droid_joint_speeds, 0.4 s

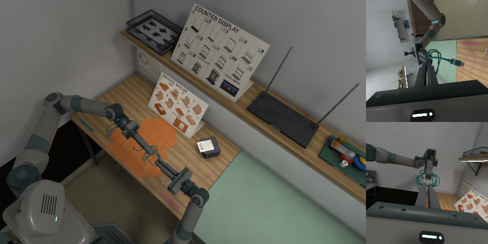R joints 31 18 -1 117 105 -81 145, 525 -71 1226, 0 100 0, 100 0 1, 7. L joints 81 45 -70 118 117 -41 63, 527 -15 1256, 0 -93 -37, 0 37 -93, 5. Torso joints 790. Base. Camera 137 -395 2308, 49 29 -82, 64 -76 11

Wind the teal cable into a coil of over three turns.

[0.00, 0.00, 0.00, -0.01, 0.01, -0.01, -0.02, 0.93, 0.00, 0.00, 0.00, -0.01, 0.01, -0.01, -0.01, 1.00, 0.000, 0.000, 0.000, 0.000]
